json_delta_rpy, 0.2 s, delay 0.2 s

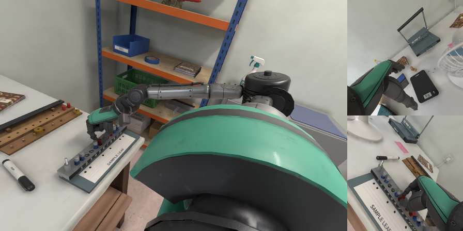R 414 -421 808, 5 2 -100, 94 34 5, 1, tips 15 36 124, 16 59 126, 7 45 62, -10 43 56, -22 42 51. L 516 242 1132, 0 0 -100, -100 0 0, 96, tips 15 12 123, 21 -106 124, 4 -106 125, -13 -107 122, -28 -104 102. Base. Head -72 30. Camera 128 -86 1227, 15 -82 -55, -93 -31 21

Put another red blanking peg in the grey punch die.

{"right": {"position": {"x": 0.3, "y": 0.0, "z": 0.7}, "grip": 0.03, "thumb": {"thumb_x": -0.1, "thumb_y": -2.7, "thumb_z": 0.5}, "index": {"index_x": -0.1, "index_y": 2.7, "index_z": 0.5}}}
